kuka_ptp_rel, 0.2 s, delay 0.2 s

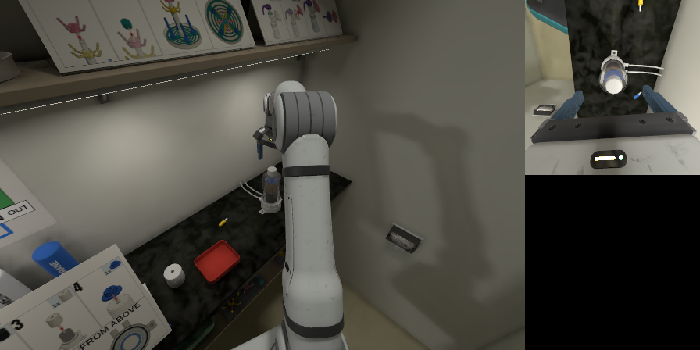R joints 19 31 80 0 69 40, 628 -196 252, 0 0 -100, 85 52 0, 110. Torso joints 541. Base. Camera 3 116 726, 73 -31 -61, -39 -92 0

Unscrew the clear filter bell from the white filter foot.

PTP_REL {A1 -0.04, A2 1.81, A3 1.19, A4 0.05, A5 -2.57, A6 8.22}
GRIP(98.0)
